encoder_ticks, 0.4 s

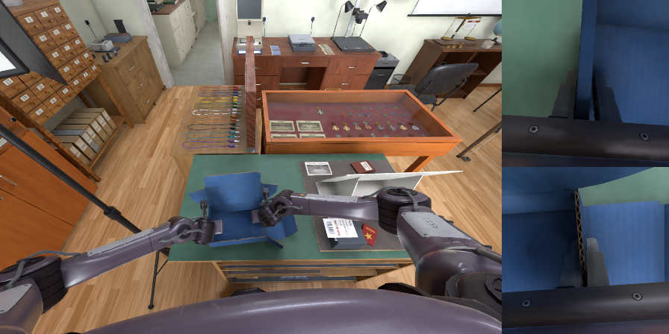R joints 48 33 -94 87 -35 -47 120, 462 -104 18, 39 0 -92, 1 -100 0, 3. L joints 36 38 -83 93 -25 -55 103, 443 120 22, 43 2 -90, -2 -100 -3, 16. Torso joints 880. Base. Camera 125 -9 786, 63 -8 -77, -12 -99 0
2594,2421,981,3038,1646,1514,3419,3,2453,2482,1104,3111,1764,1421,3221,16,880,0,0,2048

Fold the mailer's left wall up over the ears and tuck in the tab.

2591,2414,969,3017,1666,1524,3406,3,2464,2503,1073,3131,1823,1437,3210,7,879,0,0,2048
